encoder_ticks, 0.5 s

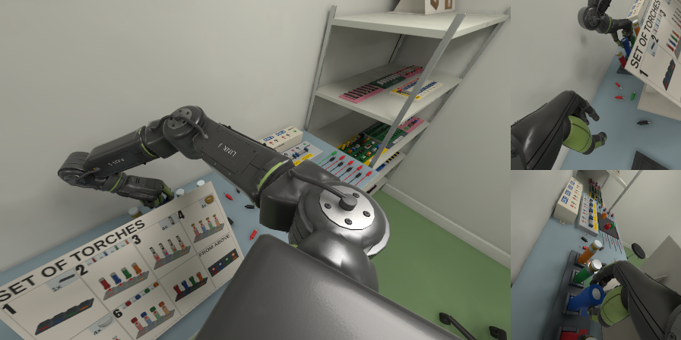R joints 91 16 -113 57 -81 109 -8, 521 -219 124, -1 -1 -100, -69 -72 1, 31, tips 10 23 124, 25 70 125, 6 69 125, -9 41 57, -22 41 52. L joints 97 49 -98 84 113 -55 -31, 557 196 231, 0 0 -100, -50 87 0, 13, tips 15 -27 124, 15 -66 125, 7 -44 74, -10 -40 66, -21 -39 60. Torso joints 471. Base. Head -59 44. Camera 67 -69 624, 37 -62 -70, -86 -51 0
3084,2234,762,2700,1121,3288,1958,31,10,23,124,25,70,125,6,69,125,-9,41,57,-22,41,52,3155,2604,938,3008,3332,1420,1698,13,15,-27,124,15,-66,125,7,-44,74,-10,-40,66,-21,-39,60,471,0,0,2048,1376,2549

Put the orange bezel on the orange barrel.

3124,2232,722,2715,1165,3280,1957,45,14,16,124,24,76,125,6,77,125,-10,40,63,-21,39,58,3157,2605,939,3009,3332,1418,1699,12,16,-27,124,15,-66,125,7,-44,74,-10,-40,66,-21,-39,60,470,0,0,2048,1377,2549
